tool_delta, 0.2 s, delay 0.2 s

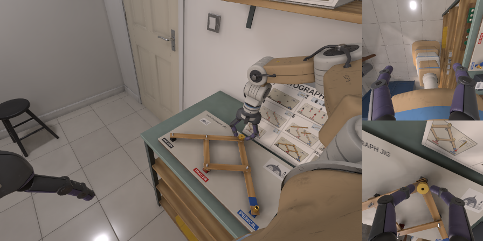R 262 568 526, 0 100 0, 88 0 -47, 32, tips 0 -25 146, 0 24 146. L -211 286 87, 0 100 -1, 76 0 65, 126, tips 0 75 146, 0 -74 147. Base. Head -40 42. Camera 636, 0 67 74, 100 0 0

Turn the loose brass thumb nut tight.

R500500500500499450489t500507500i500494500 L500500500 B500500500 E500500
